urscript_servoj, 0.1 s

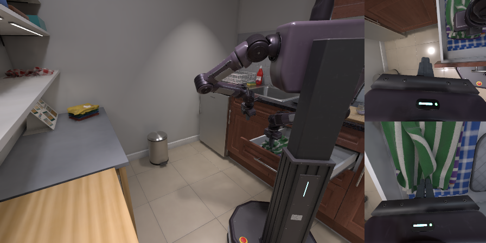R joints -1 -5 -33 66 24 -65 66, 370 -44 686, 5 -7 -100, -82 -58 0, 2. L joints 20 54 -62 116 -30 -49 34, 410 137 874, 44 -17 -88, -85 -40 -35, 0. Torso joints 848. Base. Camera -819 448 1356, 91 13 -39, 13 -99 -2
servoj([-0.0178, -0.0837, -0.5795, 1.1473, 0.4169, -1.1430, 1.1518]) # right
rq_move(251) # right
servoj([0.3527, 0.9414, -1.0747, 2.0194, -0.5260, -0.8627, 0.5932]) # left
rq_move(255) # left
set_torso([0.848])
set_base([0.000, 0.000, 0.0000])

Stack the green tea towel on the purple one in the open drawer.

servoj([-0.0082, -0.0858, -0.5846, 1.1527, 0.4235, -1.1591, 1.1495]) # right
rq_move(255) # right
